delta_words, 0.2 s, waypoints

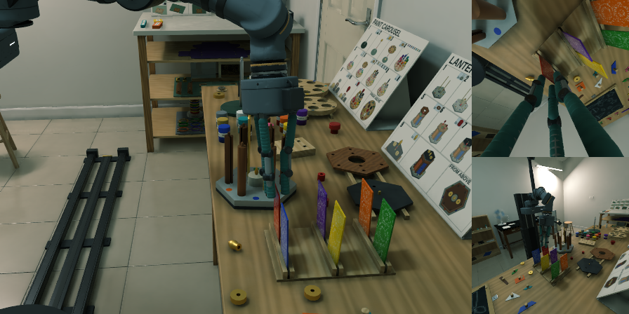R 72 420 747, 7 96 -27, 99 -4 9, 22. Base. Camera 1360, 0 43 90, 100 0 0

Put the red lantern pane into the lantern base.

R down 4 near 1 tipaway 0 close 22 B500500500
